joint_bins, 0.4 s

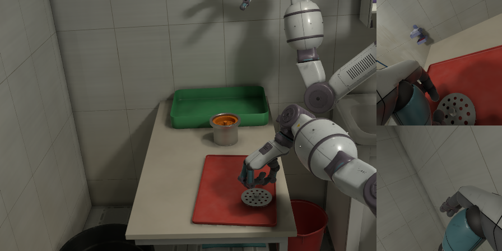R joints 52 -2 25 126 14 -90 40, 704 -337 535, 74 52 -42, 66 -70 28, 119, tips 21 -14 152, 30 130 154, 6 130 155. L joints 52 52 -67 124 19 -96 95, 568 222 61, 3 1 -100, -85 -53 -3, 8, tips 24 -37 133, 26 -78 134, 9 -54 92. Torso joints 554. Camera 479 1486 947, 21 -86 -46, -98 -20 -7

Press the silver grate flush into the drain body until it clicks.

128 128 128 128 128 128 128 255 128 128 128 128 128 128 128 128 128 123 122 125 118 120 134 129 22 128 128 128 128 128 128 128 128 128 128
